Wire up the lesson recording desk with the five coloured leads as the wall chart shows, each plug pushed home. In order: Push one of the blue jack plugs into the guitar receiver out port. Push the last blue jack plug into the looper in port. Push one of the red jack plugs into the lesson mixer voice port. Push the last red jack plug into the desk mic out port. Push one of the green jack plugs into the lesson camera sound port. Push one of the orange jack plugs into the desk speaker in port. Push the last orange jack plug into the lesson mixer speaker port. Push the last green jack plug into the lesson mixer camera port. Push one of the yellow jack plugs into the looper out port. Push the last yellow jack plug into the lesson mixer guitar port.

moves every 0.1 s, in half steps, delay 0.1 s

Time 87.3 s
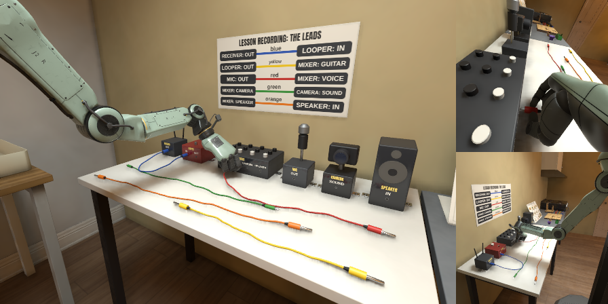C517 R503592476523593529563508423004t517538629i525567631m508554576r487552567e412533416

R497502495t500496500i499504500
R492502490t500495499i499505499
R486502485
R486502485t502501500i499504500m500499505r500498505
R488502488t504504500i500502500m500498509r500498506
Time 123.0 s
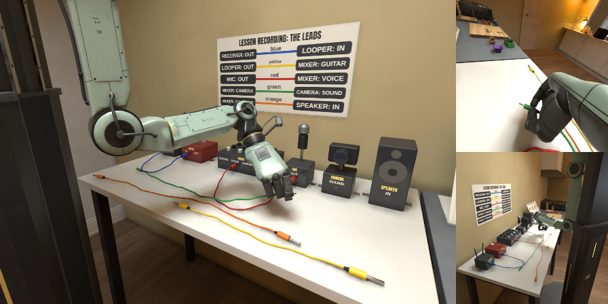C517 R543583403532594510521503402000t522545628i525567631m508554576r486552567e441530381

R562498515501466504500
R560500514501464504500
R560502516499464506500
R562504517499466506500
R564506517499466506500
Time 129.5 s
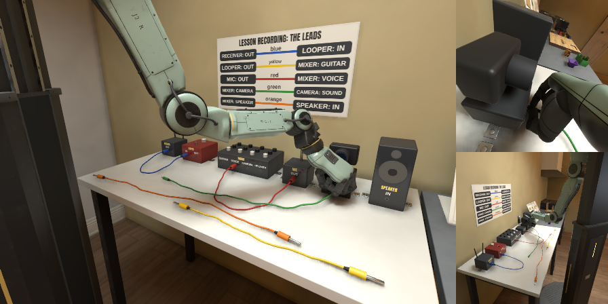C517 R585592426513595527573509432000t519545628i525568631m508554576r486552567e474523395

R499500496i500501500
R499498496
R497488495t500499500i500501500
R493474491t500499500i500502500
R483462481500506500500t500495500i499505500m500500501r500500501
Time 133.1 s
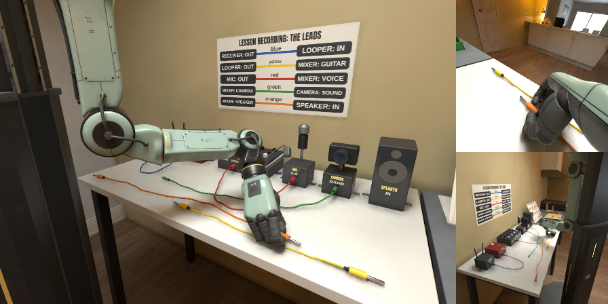C517 R534598375541590489475500403008t522536629i524573631m508552589r486548580e437530379

Ri501495500
Rt500501499i500497499
Rt501507497i502492496m500500497r500501497
R500502500t501514494i502487493m500500496r500500496
R500500500t501511495i502489494
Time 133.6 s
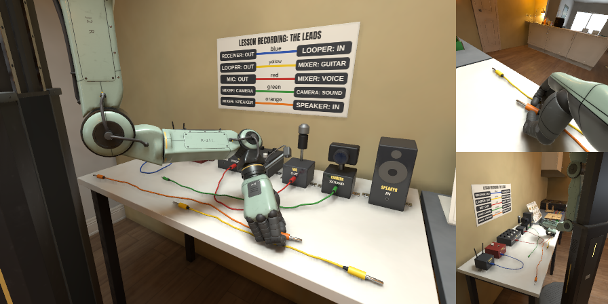C517 R533598375541591489475500403002t522539628i525568630m508552587r486549578e437530379

R500488500t501506498i501494497m500500496r500500497
R500472500m500500496r500500497
R508452501500496500500m500500496r500500497
R520444503502490500500m500500496r500501497
R545456510502480500500t501507497i501493497m500500496r500501497
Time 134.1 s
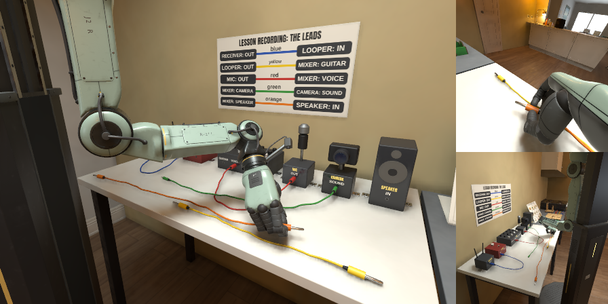C517 R536588375541591491478501402001t522540628i525568630m508552581r486549573e436530378

R566474516502472502500m500500496r500501497
R574484517502468502500t501506498m500501497r500501497
R576488517502466500500t502507497i502492496
R576490517502466500500t502509496i502491495m500502499r500501498
R576492517502466502500t502511495i502489494r500502499
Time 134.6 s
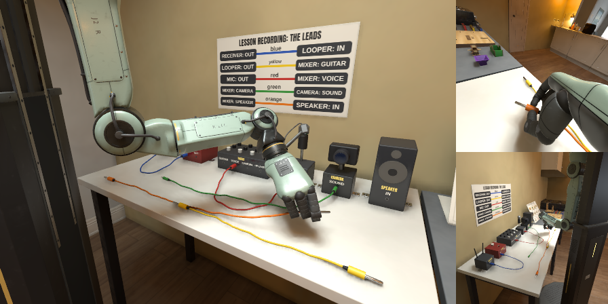C517 R555584381540592506508503400002t521540628i525568630m508554576r486550568e444530382

R576494517502466502500t502512495i502488493
R576496519504464501500t502513494i502487492
R576498519504466501500t503514494i503486492
R576500517502466502500t503515493
R576502517502466502500i503486492
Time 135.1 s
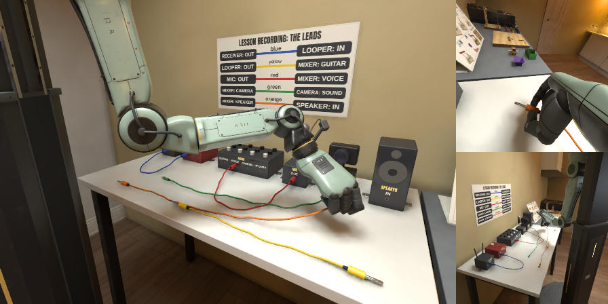C517 R576583386532593520540505409001t521540628i525567630m508554576r486552568e458528384

R576504517502466502500
R578504518502466502500
R578506520502466500500
R576508519500466500500
R572512519500468502500
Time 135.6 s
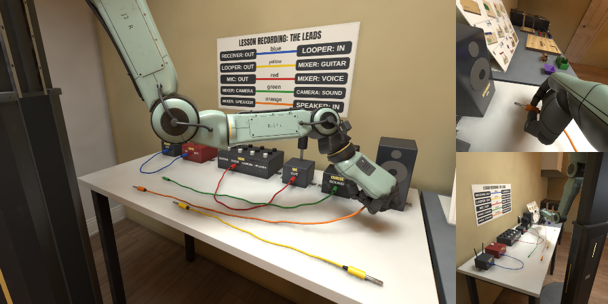C517 R597585392522593529568507427001t521541627i525567630m508554576r486552568e476523384

R562520519502474502500
R547528520502482500500
R528528517500492500500
R512522512
R503512507
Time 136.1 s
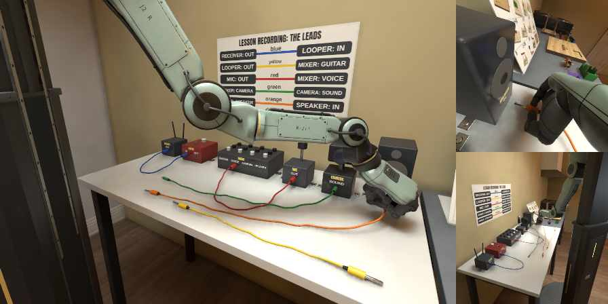C517 R608591396515593532577509437001t521541627i525567630m508554576r486552568e490517385

Rt503513495i502487493r500500499
Rt503509497i502491496m500500499
R500500500500498500500t502506498i501493497
hold
Rt502507498
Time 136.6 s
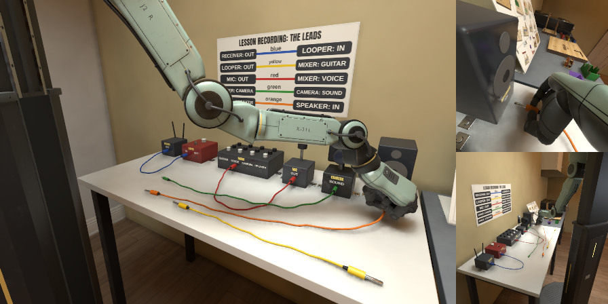C517 R609592396515593532578509438002t521540628i524568631m508554575r486552567e490517385

Rm500500501
R500500500
hold
hold
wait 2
R504500503500496500500
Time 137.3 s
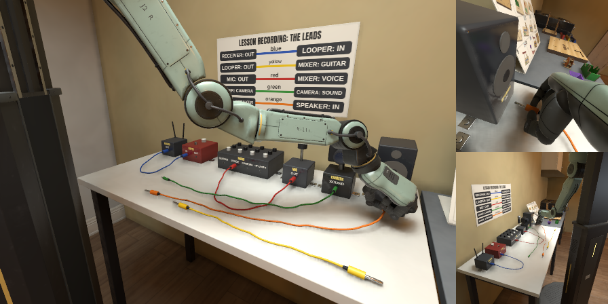C517 R609592397516593532578509438002t521540629i524568631m508554576r486552567e490517385

R505498507500492498500
R507498507500490498500
R507500507502488500500
R508498510502490500500
R508500512500492500500
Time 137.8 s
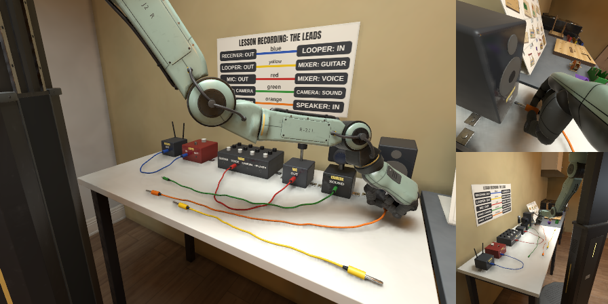C517 R610591399513593535583509445002t522540629i524568631m508554576r486552567e492515385

R510500514502494498500
R508500514505498497500
R506502511505502497500
R507504509507504497500
R507502509505504497500
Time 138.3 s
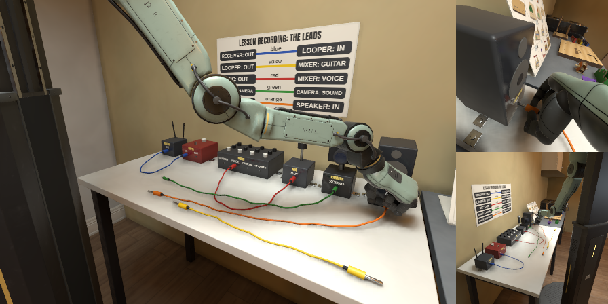C517 R613592402515591538584509446002t521540629i524568631m508554576r486552567e495514385

R506498511500506498500
R506498513500508500500t503509496i502491495
R508500514500506500500t503510495i502490494
Rt503511495i502489493
Rt503513495i503487493
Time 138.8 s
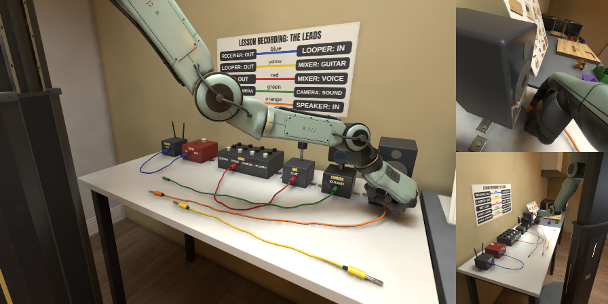C517 R614592404517591538581509442002t522540628i525567630m508554576r486552567e496513387

Rt503514494i503486492
Rt503515493i502485491
hold
hold
Rt502511495i500487492
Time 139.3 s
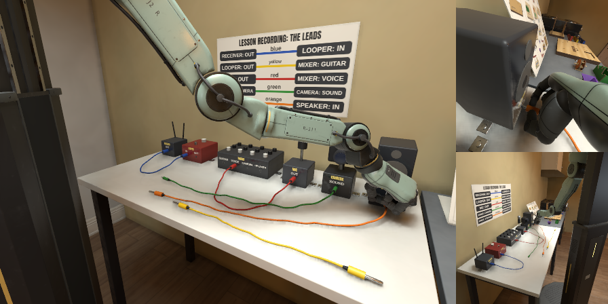C517 R614592404517591538581509442001t522541628i527567631m508554576r486552567e496513387

R500500502500500500500t501504499i500496498
Rt501500500i501500500
Rt501499500i501501500
Rt500499500
R500502500t500499500i500501500
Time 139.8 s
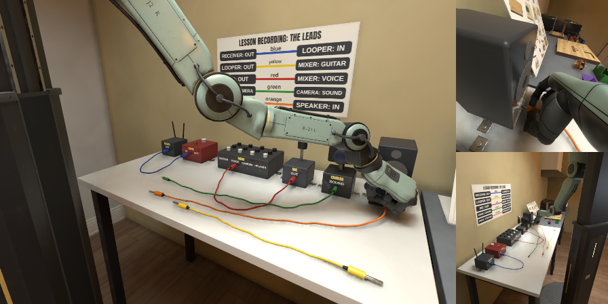C517 R614592404517591538581509442004t522539628i527569631m508554576r486552567e495513387

R493502491t500497500i500503500
R487502482t500496500i500504500
R483504479t500496500
R483504481t500499500i499503500m500499505r500498505
R490502488t500502500i498502499m500498509r500498506
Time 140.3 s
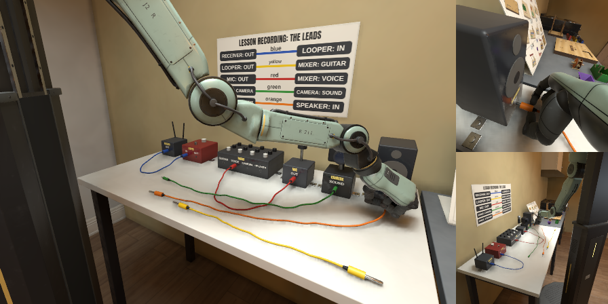C517 R611593400517591538581509442010t522535628i527573631m508554577r486551568e491516385

Rt500503500m500498509r500499506
Ri498500500m500500507r500499507
Rm500500505r500499506
Ri499499500r500498505
R498500498t500504500i500495500
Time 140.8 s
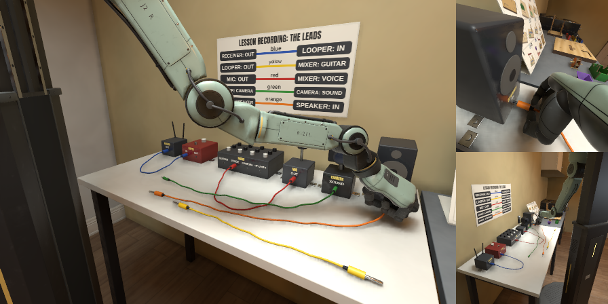C517 R610593400517591538581509442007t522538628i524574631m508552589r486549579e491516385

R499500496i500495500
Rt500504500i500495500
Rt500503500i500495500
Rt501503500i501495500
Rt501503500i501495500
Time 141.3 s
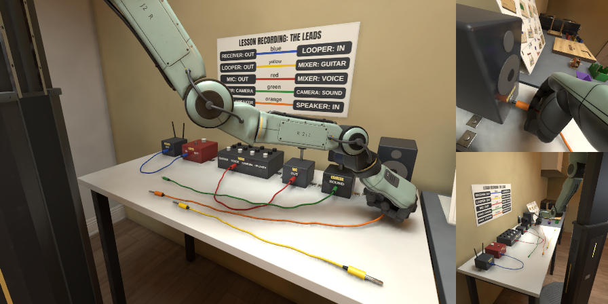C517 R610593399517591538581509442000t522543629i525566631m508552589r486548579e491516385

R502500502t501500500i500499500
R503500505t501507497i501492496m500500499r500501499
R506498511t502515492i503485491m500500496r500500497
R509498516t503521489i504481487r500500496
R512498522i504481487m500500496
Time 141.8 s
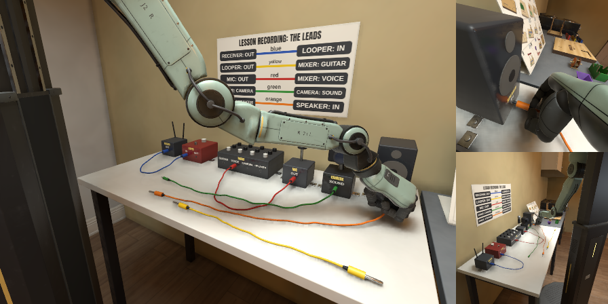C517 R611593400517591538581509442000t522545628i525564631m508552586r486548577e492516385

R516496527m500500496r500500497
R519494534m500500496r500500497
R522496536m500500496r500501497
R514498527m500500496r500501497
Rm500500496r500501497
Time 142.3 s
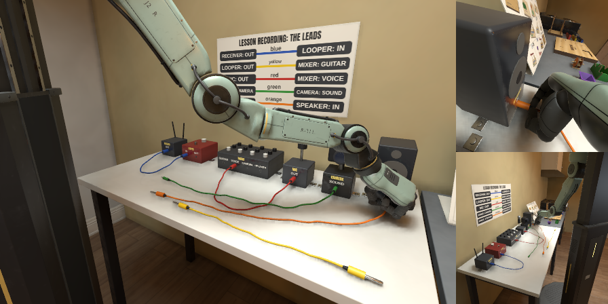C517 R612593402517591537580509441000t522546627i525565631m508552579r486549572e494514386

hold
Rm500501498r500501497
hold
hold
R505496509t503515491i504483489r500501500
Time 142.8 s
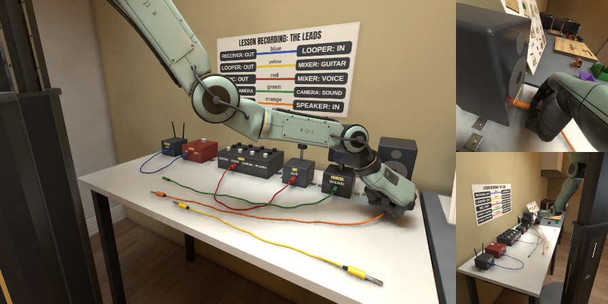C517 R612593402517591538580509441000t522546627i525565631m508553576r486550568e494514386

R496496497t502503498i501497496m500499505r500499505
R494498497t501488501i499513499m499501509r500500508
R496496497t501484502i498518500m499499512r500500508
R497484491t500482503i498519500r500499506
R494472485t500491501i499509500r500498504
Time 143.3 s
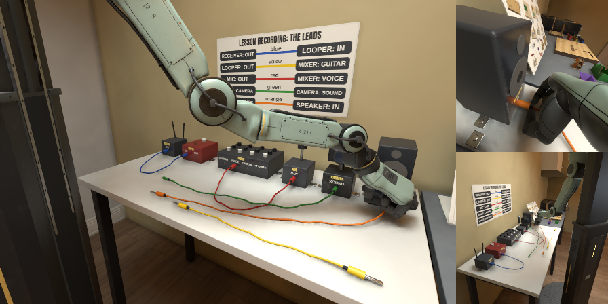C517 R611591402517591538581508442017t523531629i523582630m508552588r486550577e492516386

R483462481i499502500
R467454478500498500500t500500499
R446460470500492500500
R425472463500488498500
R416482459500488498500
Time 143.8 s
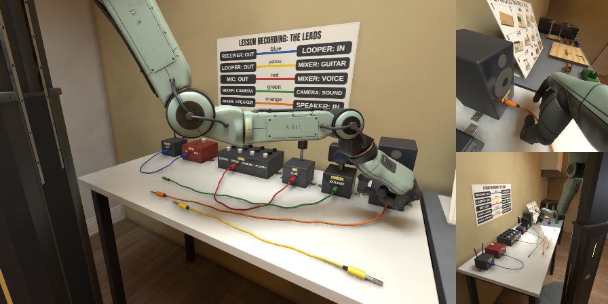C517 R599581394517591538584507446021t523528629i522584630m508552589r486548579e476523381

R413486461500488500500
R414490459500488500500
R412492456500486498500
R412496456500486498500
R414500457500488498500
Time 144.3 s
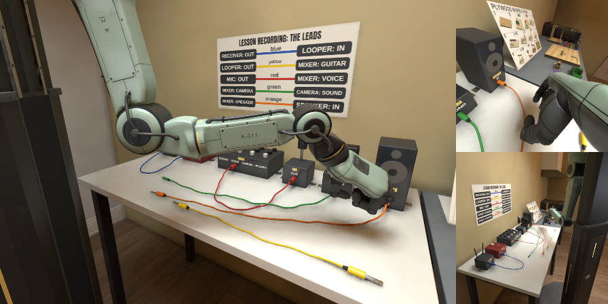C517 R575577382514591539590505456021t522528629i522584630m508552589r486548579e452529379

R414504457500488500500
R416506459500488500500
R425508463500490498500
R438510469500492500500
R457508478500494500500
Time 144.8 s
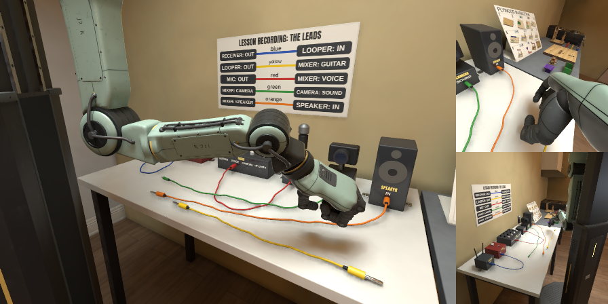C517 R555579372512591540593503464021t522528629i522584630m508552589r486548579e437530381

R472506485500496500500
R487502492
hold
hold
B500500501
B497500505
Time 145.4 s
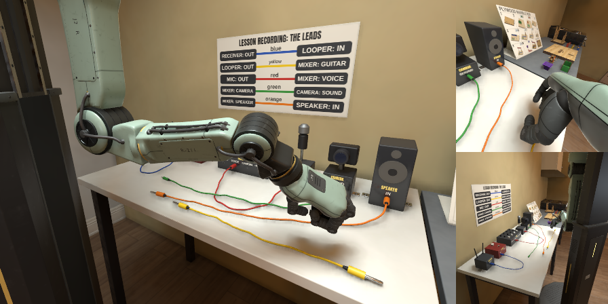C517 R550579370511591541594503467021t523528629i522584630m508552589r486548579e433530383

B491500513
B484500520
B477500524
R496498501500498500500 B472500529
B467500536
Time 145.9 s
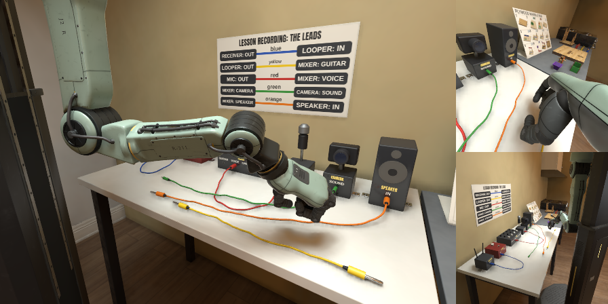C517 R540579382506591542598504478021t523528629i522584630m508552589r486548579e423530381

B463499543
B460499549
R498498502 B458499552
B456499555
B455499558
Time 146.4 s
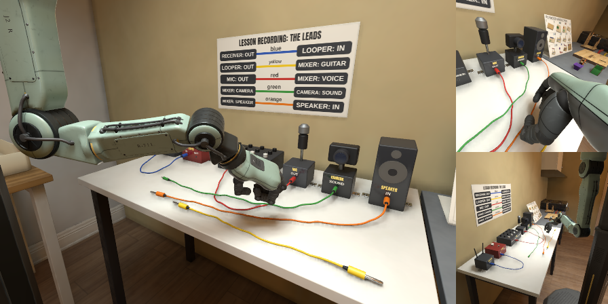C517 R514579400497591542600504500021t523528629i522584630m508552589r486548579e400530374

B456499559
B458499558
B461499555
B463500552
B468500546
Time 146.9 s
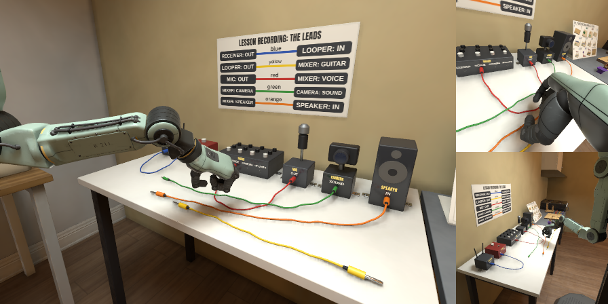C517 R487579412488591540598504520021t523528629i522584630m508552589r486548579e382530365

B473500541
R502502500 B478500533
R502502500 B484501523
B491501514
R504500499 B498501509
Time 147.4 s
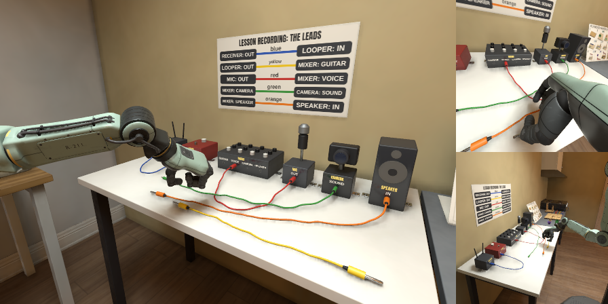C517 R470579416484591539595503532021t523528629i522584630m508552589r486548579e370530355

R504502501 B504501512
R502502502 B510501522
B515501534
B519502543
R499500504 B522502551
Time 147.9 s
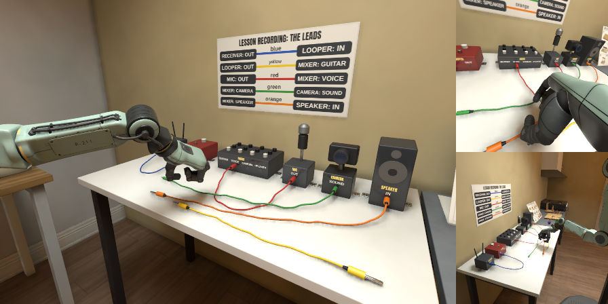C517 R466579431480591537591504541021t523528629i522584630m508552589r486548579e372530361

B524502554
B525502555
R498500500 B525502554
B523502549
B519501541
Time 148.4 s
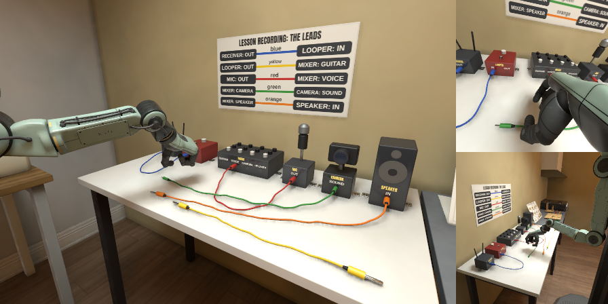C517 R452579463472591532580504560021t523528629i522584630m508552589r486548579e376530373

R500500498 B515501532
B510501523
hold
R503498496
hold
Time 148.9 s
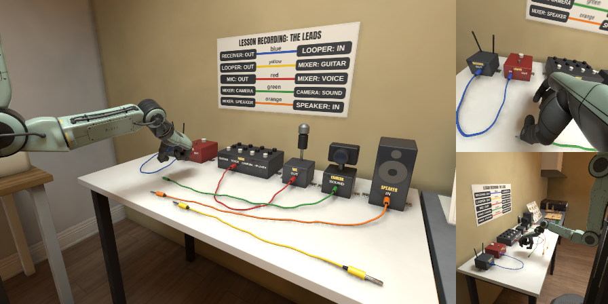C517 R447580472470591530576504565021t523528629i522584630m508552589r486548579e376530378

hold
hold
R498500487500498500500 B500500500
R498498467500496500500
R495498446500494498500
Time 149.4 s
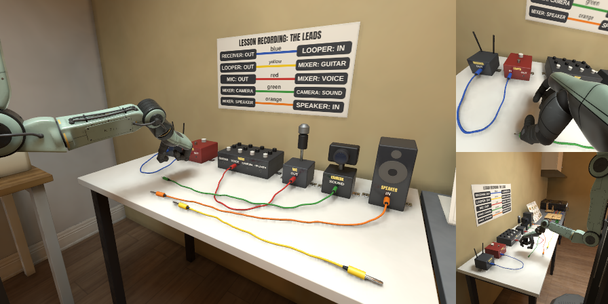C517 R446579468470591529575504566021t523528629i522584630m508552589r486548579e374530377

R492500430502492498500
R491508413502490500500
R490516405500488500500
R490522405500488498500
R491528409500488498500
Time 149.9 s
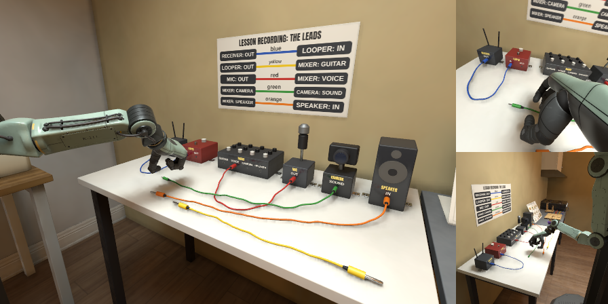C517 R444582444469591529569501573021t523528629i522584630m508552589r486548579e363528376

R492532417500488500500
R494530430500490500500
R494526450498494502500
R498518467498496502500
R499510482498496500500
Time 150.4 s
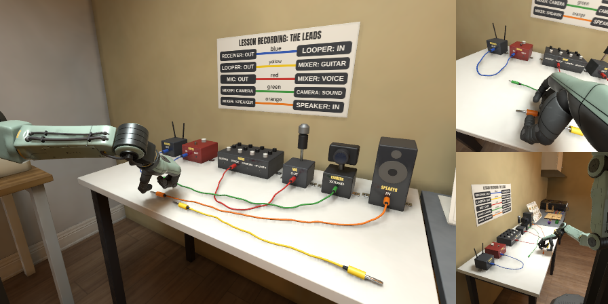C517 R442589427467590527563500578021t523528629i522584630m508552589r486548579e360528381

hold
R500500500
hold
hold
R507506507500498500500t500501500i500499500
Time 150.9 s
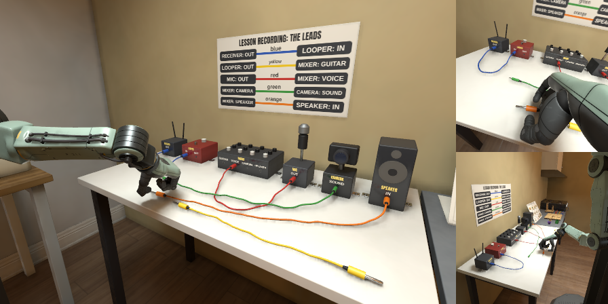C517 R442589427467591526562500578021t523528629i522584630m508552589r486548579e360528381

R514516515500496500500t500505500i501495500
R517526519500494500500
R517532519500494500500i501495500
R510530512500496500500i500495500
R501524504t500501500i500495500
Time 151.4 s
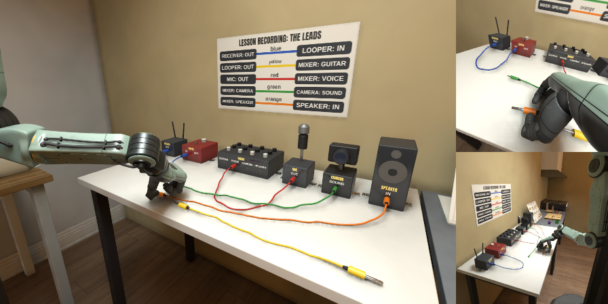C517 R445596431465590524558500581013t523533629i524578630m508552589r486548579e368529380

R500512500t499502500i500495500
R500502500t500503500i501495500
Rt500504500i501495500
Rt500504500i501495500
Ri500495500
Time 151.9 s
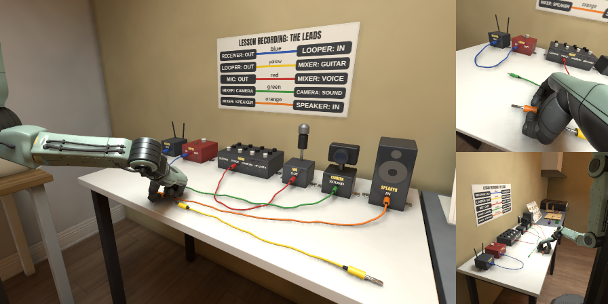C517 R445598431466591525558500581005t523537629i525570631m508552589r486548579e368529380

Rt499503500i500495500
Rt500501499i500498499
R500498500t500506497i501493496m500500497r500501498
R500488500t501512494i502488492m500500496r500500496
R502470500t501510496i502491495
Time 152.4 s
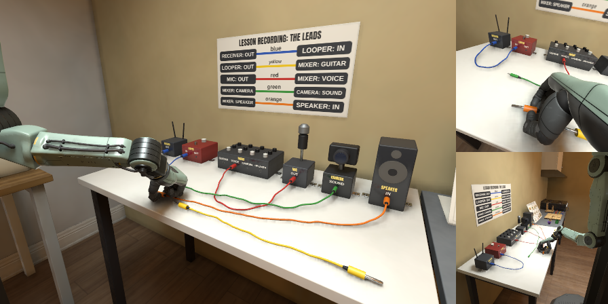C517 R445597431466591525558500581002t522539628i525567630m508552587r486549577e367529380

R510452502500506500500t500507498i501494498m500500496r500500497
R519444505500512500500m500500496r500500497
R533458510498522500500t501508497i501493497r500500497
R549478512498530502500t502509496i502491496m501500496r500501497
R555488513498534502500t502511495i502490495r500501497
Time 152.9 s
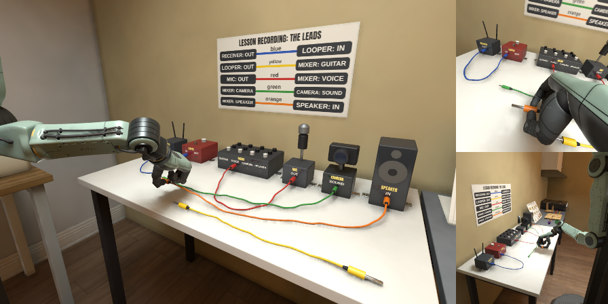C517 R453585433470591529571501571001t522539629i525567631m508552581r486549572e367529380

R555492513498534500500t501512494i502489494m500500496r500501497
R554492515498536498500t501514493i502488493m500501497r500501497
R554494515498536500500t502515492i503487492
R555494513498534500500m500502498r500501498
R555496513498534500500t502517492i502485492r500502499
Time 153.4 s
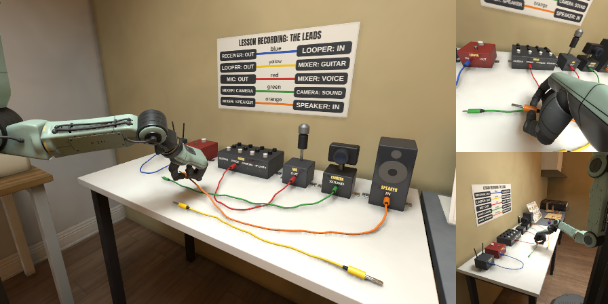C517 R469583437479591535590503543002t523539628i527566630m508553576r486550568e372530379

R554496515496536499500
R554496515496536499500
R554498515498536500500
R554500515498536500500
R554500515498534500500
